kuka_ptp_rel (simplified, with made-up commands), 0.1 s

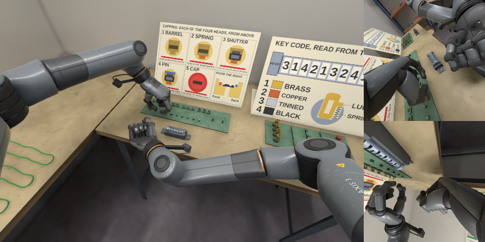R joints 64 25 -95 99 -37 -52 -42, 529 191 918, 81 37 46, 16 61 -78, 0, tips 38 63 102, 25 42 64, 6 40 65, -13 37 59. L joints 77 55 -73 77 126 -71 -70, 611 144 868, -1 1 -100, 18 98 1, 5, tips 17 -31 107, 25 -62 109, 6 -43 75, -13 -40 67. Torso joints 567. Base. Head 6 46. Camera 131 8 1323, 69 7 -72, 10 -99 0

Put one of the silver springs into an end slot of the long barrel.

R: PTP_REL {A1 0.05, A2 0.00, A3 0.03, A4 0.05, A5 0.10, A6 -0.02, A7 -0.08}
L: PTP_REL {A1 0.45, A2 1.89, A3 -1.66, A4 1.75, A5 -0.19, A6 4.26, A7 4.43}
L: GRIP(5.4)
